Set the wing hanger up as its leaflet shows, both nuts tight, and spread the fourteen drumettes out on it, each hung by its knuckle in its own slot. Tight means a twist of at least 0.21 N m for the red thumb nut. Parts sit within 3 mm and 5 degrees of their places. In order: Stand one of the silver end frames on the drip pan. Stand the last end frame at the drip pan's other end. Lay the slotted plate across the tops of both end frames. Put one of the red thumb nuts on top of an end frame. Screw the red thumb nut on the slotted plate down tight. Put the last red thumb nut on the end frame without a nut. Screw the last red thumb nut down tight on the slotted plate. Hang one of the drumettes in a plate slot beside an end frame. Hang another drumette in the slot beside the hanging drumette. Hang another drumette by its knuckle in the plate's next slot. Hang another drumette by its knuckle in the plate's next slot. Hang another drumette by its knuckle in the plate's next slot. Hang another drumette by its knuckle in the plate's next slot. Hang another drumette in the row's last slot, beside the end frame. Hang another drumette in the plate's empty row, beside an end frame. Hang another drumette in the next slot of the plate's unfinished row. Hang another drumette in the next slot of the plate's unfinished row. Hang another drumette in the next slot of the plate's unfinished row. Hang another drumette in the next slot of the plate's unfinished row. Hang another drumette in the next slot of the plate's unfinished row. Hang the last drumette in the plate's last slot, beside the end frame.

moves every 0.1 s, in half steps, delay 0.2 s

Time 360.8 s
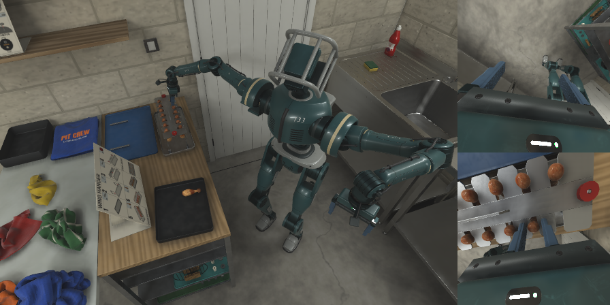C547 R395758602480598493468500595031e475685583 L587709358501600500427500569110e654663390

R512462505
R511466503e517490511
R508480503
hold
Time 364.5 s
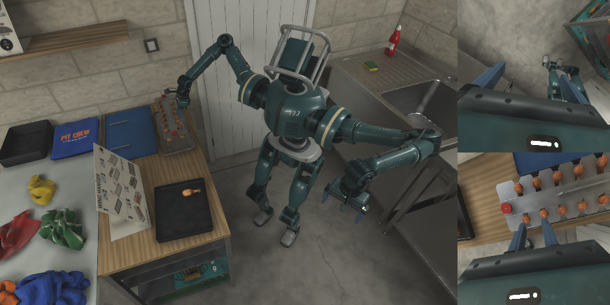C547 R418743543468594491471500596031e484663595 L584709369501600500427500569110e651663401

R534540386497502504500e422574470
R532542387497502504500
R530544388
R530546388499500503500
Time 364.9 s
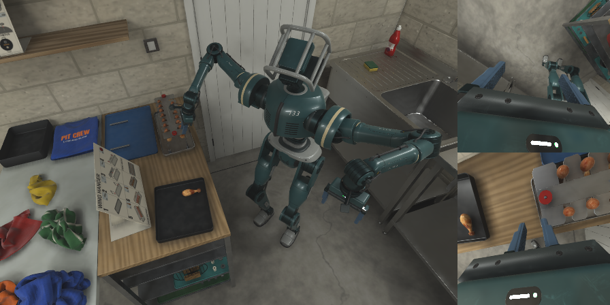C547 R425751518466594490472500596031e467678588 L584709369501600500427500569110e651663401

R530546388498502505500
R532548387
R532548387e468622393
R533550389499500503500
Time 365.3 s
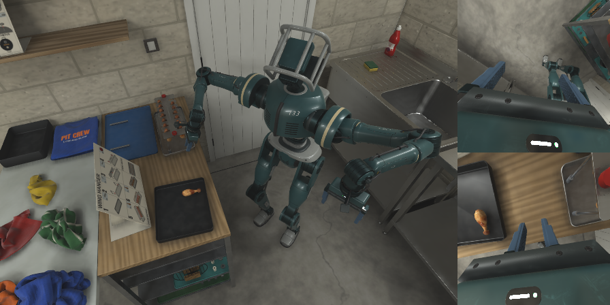C547 R432761494464593490473500596031e454709571 L584709369501600500427500569110e651663401

R532550391
R531548399499500503500
R525544408
R522538424
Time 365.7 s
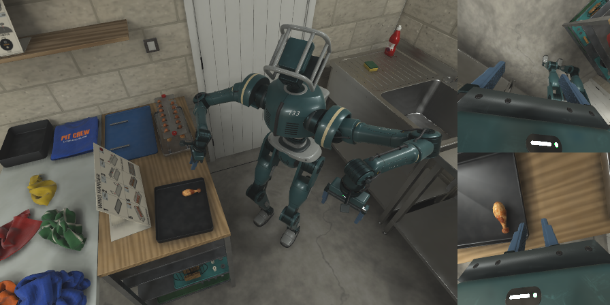C547 R439772470462592490474500596031e452728548 L584709369501600500427500569110e651663401

R517530437498500501500
R514522452
R509516466
R504508482499500503500
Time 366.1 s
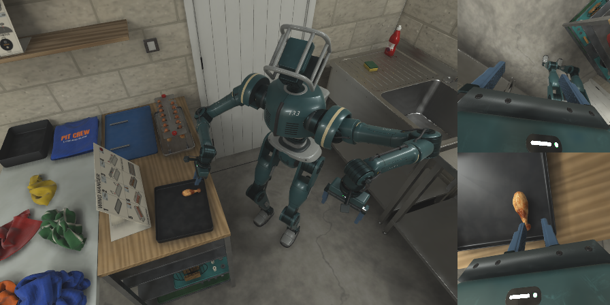C547 R443779455461592490474500597031e454735534 L584709369501600500427500569110e651663401

hold
hold
R500500500
hold
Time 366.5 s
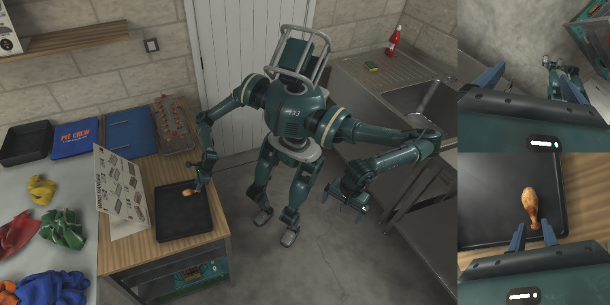C547 R444781451460591490474500597031e455736531 L584709369501600500427500569110e651663401

hold
hold
R501518502
R503536501
R502542499
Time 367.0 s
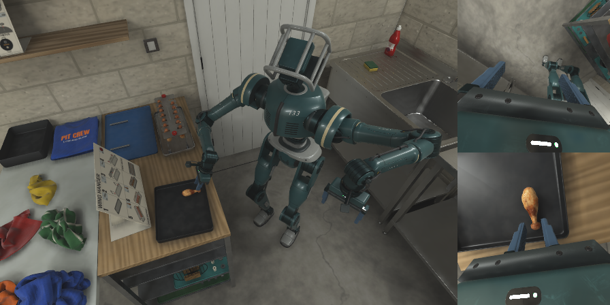C547 R444782452460591490474500597031e455737531 L584709369501600500427500569110e651663401

R500536500
R500528500
R500520500
R500512500
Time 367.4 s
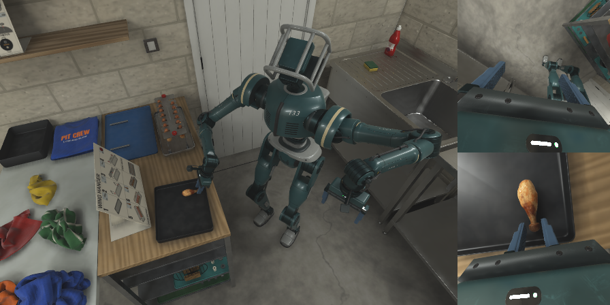C547 R444790452460591490474500597031e457739532 L584709369501600500427500569110e651663401

hold
hold
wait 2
R500498500500500500497
R500500500500500500509
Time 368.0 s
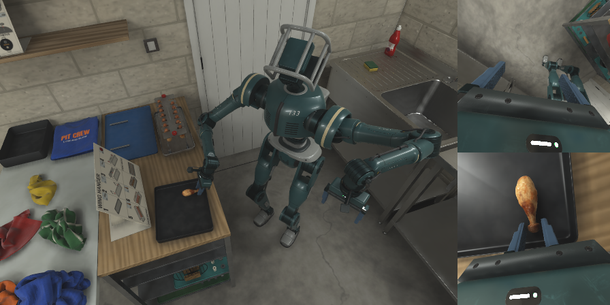C547 R444792452460591490474500597031e457740532 L584709369501600500427500569110e651663401

R500500500500500500497
hold
hold
R500500500500500500497
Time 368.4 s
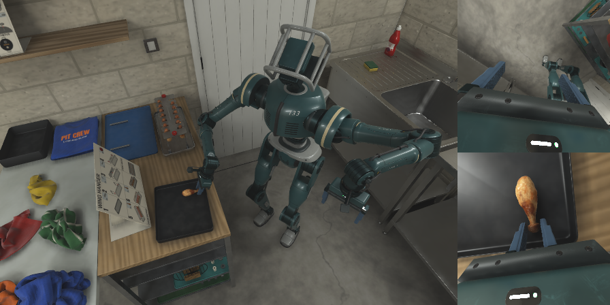C547 R444791452460591490474500597025e457739532 L584709369501600500427500569110e651663401

hold
hold
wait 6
R498482501
R496462500
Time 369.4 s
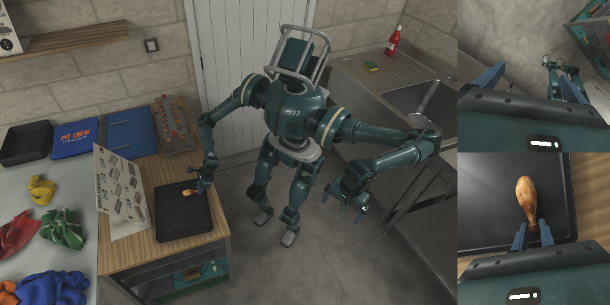C547 R444791452460591490474500597023e457740532 L584709369501600500427500569110e651663401

R491442496
R486428494
R473410496
R467402506501500497500
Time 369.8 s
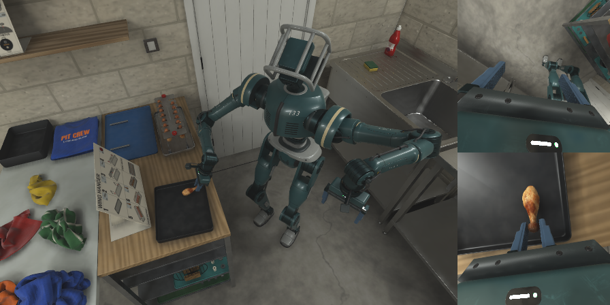C547 R442780451460591490474500597023e454736531 L584709369501600500427500569110e651663401

R477408543500498496500
R495424586502498495500
R505450614504498494500
R508474626503498492500
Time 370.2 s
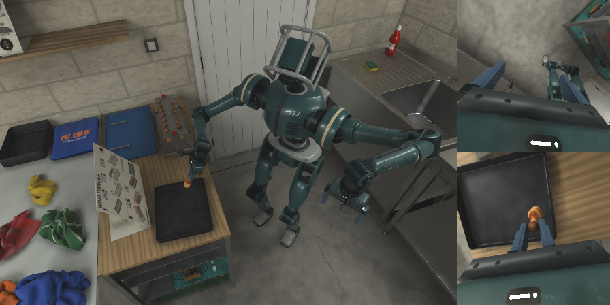C547 R438761460463592490473500596023e450727538 L584709369501600500427500569110e651663401

R509492631503498492500
R509498631503498492500
R509500628503498492500
R509500623504498494500
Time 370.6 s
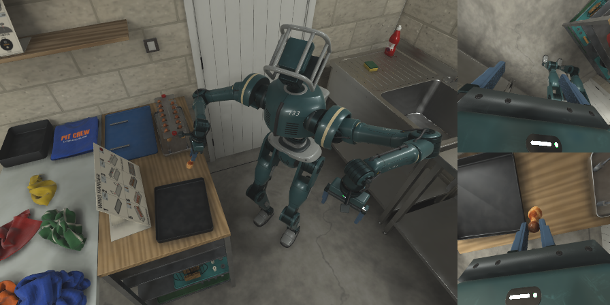C547 R439757487468594490472500596023e453713567 L584709369501600501427500569110e651663401

R508500622504498494500e566326590
R507500622503498492500
R497498625503500492500
R486498631504498491500
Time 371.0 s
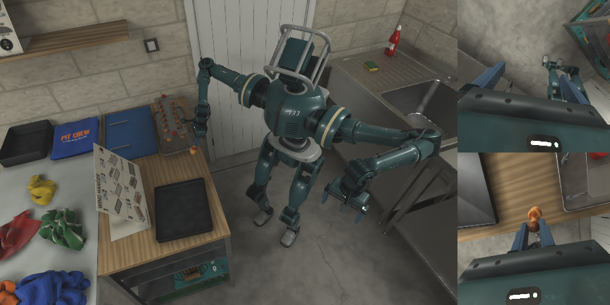C547 R441757513473596491470500595023e467678588 L584709369501600500427500569110e651663401

R474498628503498492500
R464498627503498492500
R460498624
R460498624501500497500e547486517
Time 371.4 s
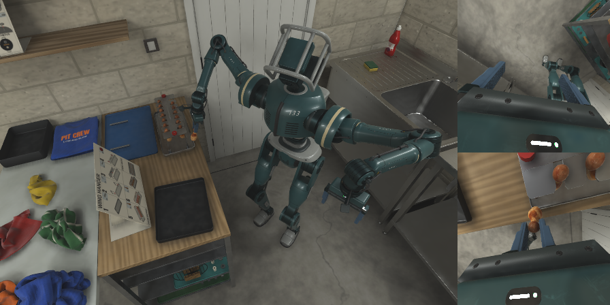C547 R436757541479598493469500595023e484657592 L584709369501600500427500569110e651663401

R460498624e539506523
R459498622e531518525
R460498624502498499500e524526524
R460498624
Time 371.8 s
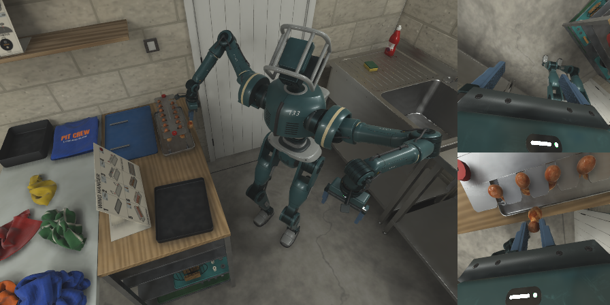C547 R427757567480598493470500595023e492657596 L584709369501600500427500569110e651663401

R459498622
R459500622
R461500617
R463500607
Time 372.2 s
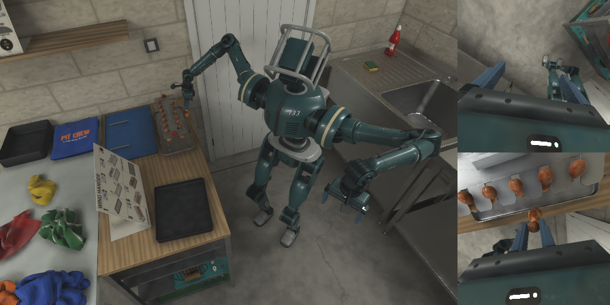C547 R418757594480598493469500595023e494665600 L584709369501600500427500569110e651663401

R462498589500500500500
R461498572
R464498552
R469500536
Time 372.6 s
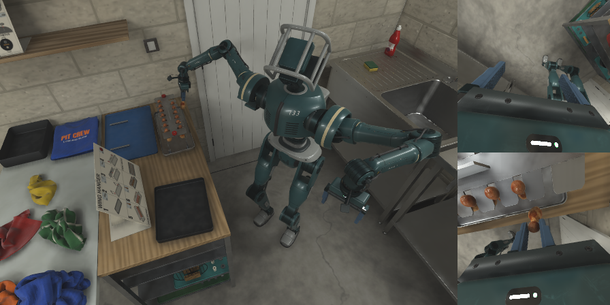C547 R410756614481598493469501595023e488674601 L584709369501600500427500569110e651663401

R481500519
hold
hold
R500498500501500502500
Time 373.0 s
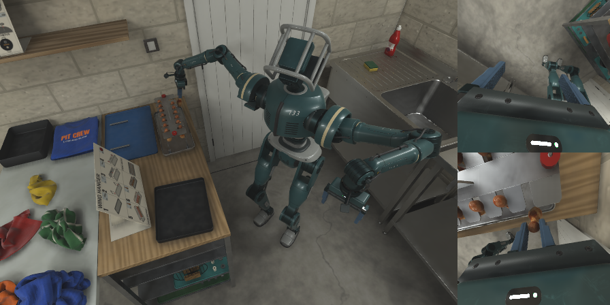C547 R406757619481598493469500595023e484678600 L584709369501600500427500569110e651663401

hold
hold
hold
R489500497
R476500492
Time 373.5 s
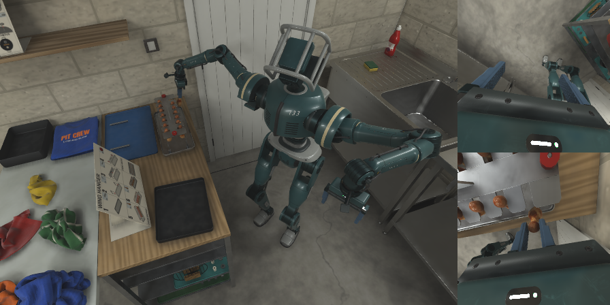C547 R406756619480598494469500595023e484677600 L584709369501600500427500569110e651663401

R462502488
R457500486
R459500485
R462500488
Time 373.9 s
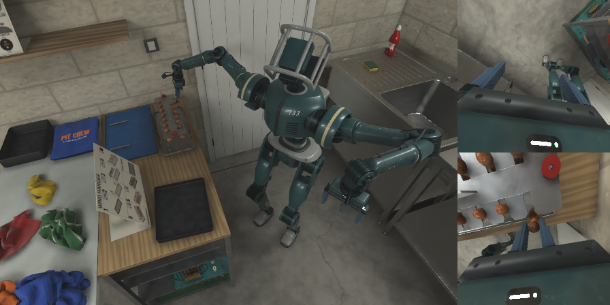C547 R400757617480598494469500595023e478681597 L584709369501600500427500569110e651663401

R470500490
R478500493
R489504497
R496506500
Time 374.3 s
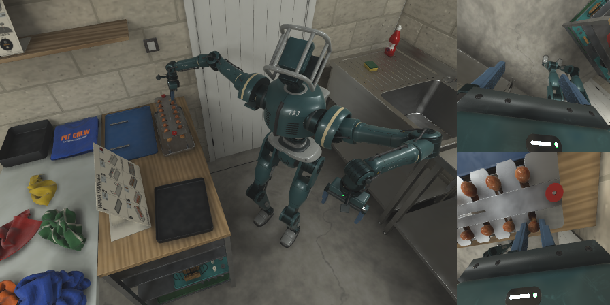C547 R392757615480598494469500595023e472684593 L584709369501600500427500569110e651663401

R498506501
R500502500500500500508
hold
hold
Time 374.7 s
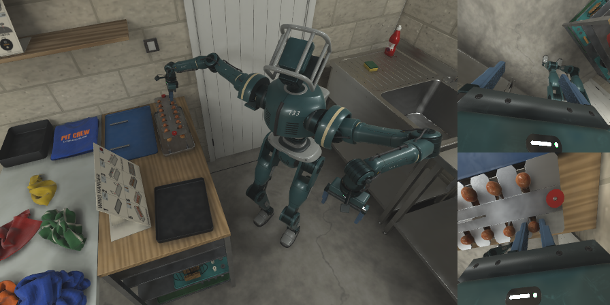C547 R391758614480598494469500595023e471685593 L584709369501600500427500569110e651663401

hold
hold
hold
hold
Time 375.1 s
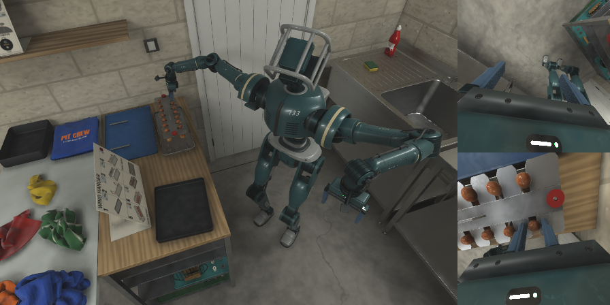C547 R391758614480598494469500595031e471685593 L584709369501600500427500569110e651663401

hold
R505484502
R511464503500500500529e521488514
R513444504499500503500
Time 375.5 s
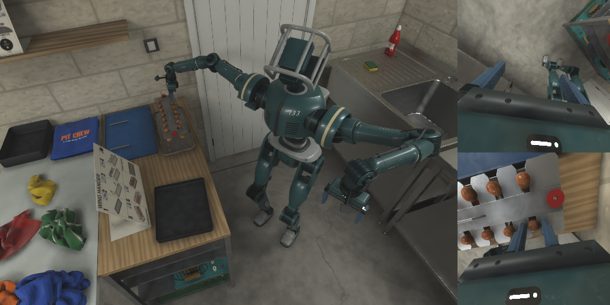C547 R392757614480598494469500595031e471684593 L584709369501600500427500569110e651663401

R513430504
R513418504498500505500
R513410503497500508500
R511416503497500508500
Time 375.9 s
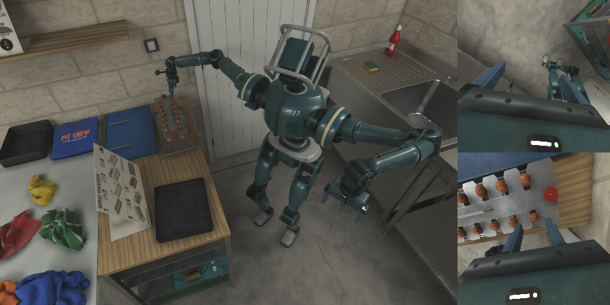C547 R394744615479597493469500595054e478679597 L584709369501600500427500569110e651663401

R508428503496500506500
R505446502497500504500
R504460500497500504500
R503478501
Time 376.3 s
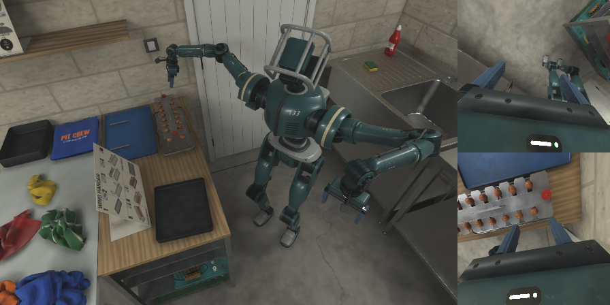C547 R396727616473596491469500595060e483673598 L584709369501600500427500569110e651663401

hold
hold
hold
hold
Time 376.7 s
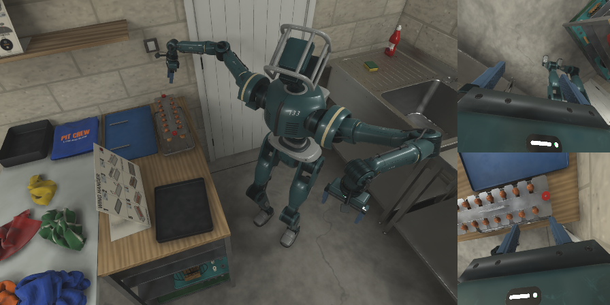C547 R397723616472596491469500595060e484672598 L584709369501600500427500569110e651663401

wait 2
R503508485500500500497
R506514468502500499496
R509520452
R514526439501500497497e524494508
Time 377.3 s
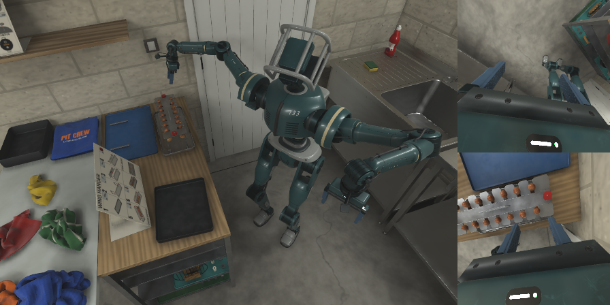C547 R397725613472596491469500595056e486671599 L584709369501600500427500569110e651663401

R516532426
R517536415499500498497
R520542404501500497500
R523546396501500497497
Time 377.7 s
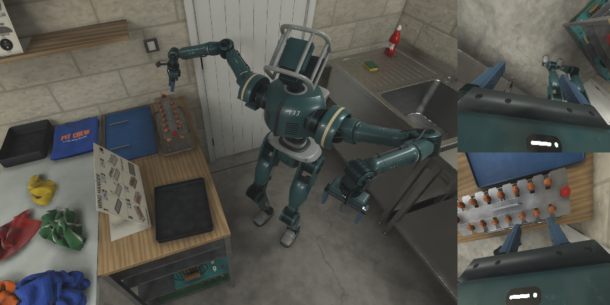C547 R401732597473596491469500595050e490669600 L584709369501600500427500569110e651663401

R522546394501500497500
R521544397500500496497
R520542404500498496500
R520538416501498497497e475506490
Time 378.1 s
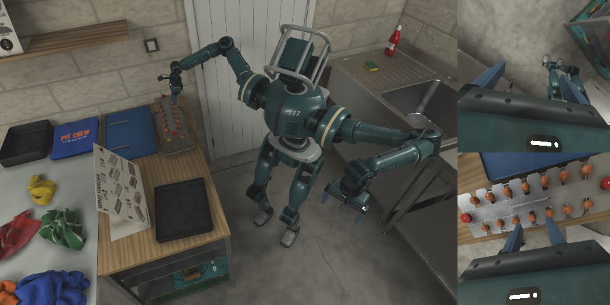C547 R406743572476597492469500595044e488666598 L584709369501600500427500569110e651663401

R515532429503500496500
R512524440500500496497
R511520456500500496500
R507514470501500497497
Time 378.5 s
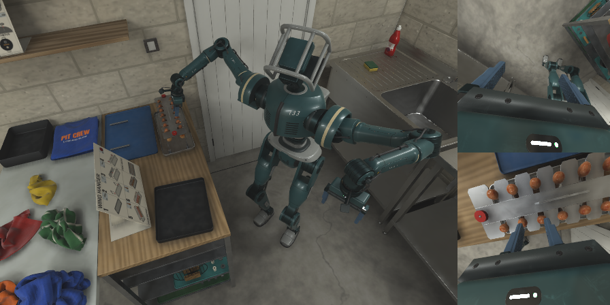C547 R410749558479597493469500595038e483667596 L584709369501600500427500569110e651663401

R503508485501500497500
R502502495499500498497
hold
R500498500500500500500
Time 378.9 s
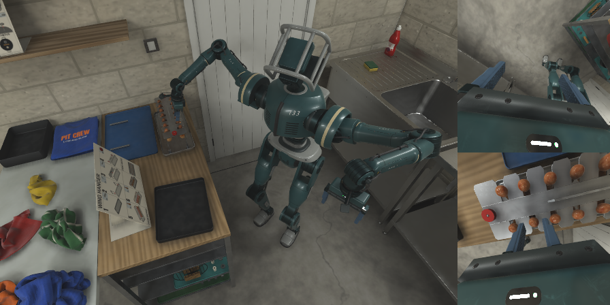C547 R410750555480598494469500595032e480668595 L584709369501600500427500569110e651663401

hold
R500500500
hold
R500500500500500500503
R500500500
